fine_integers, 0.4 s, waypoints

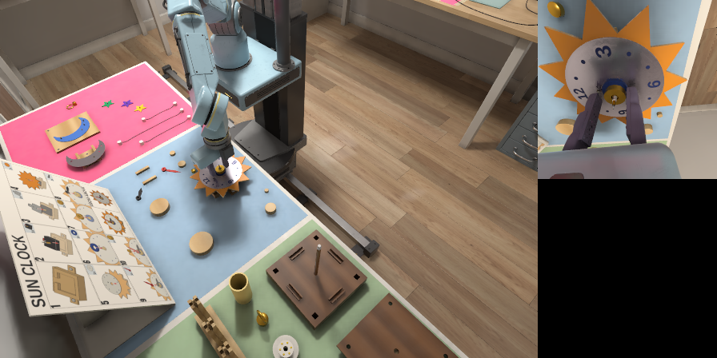R 443 492 861, 1 0 -100, -100 -4 -1, 34. Base. Camera 696 1041 1525, -36 -50 -79, -76 65 -6
44346,49219,86129,-22609,21736,-113,3371,0,0,0

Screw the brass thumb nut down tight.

44994,48062,86152,-29771,10169,-145,3370,-1,16,-1
